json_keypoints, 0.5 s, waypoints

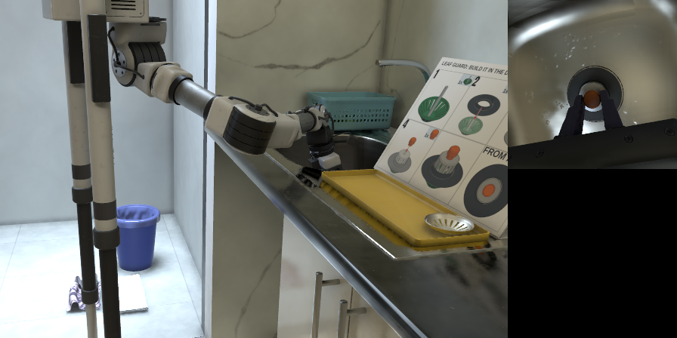R 756 -117 732, 33 -7 -94, -22 -98 0, 25. Base. Camera -88 -1278 1196, 43 86 -28, 90 -44 4
{"arm": {"points": [715.7, -108.6, 844.8, 760.4, -95.1, 732.0, 750.7, -139.0, 731.8]}, "base": [0.0, 0.0, 0.000]}

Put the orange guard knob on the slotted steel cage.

{"arm": {"points": [715.8, -108.4, 833.3, 757.7, -107.1, 720.4, 753.4, -126.6, 720.4]}, "base": [0.1, 0.0, 0.000]}
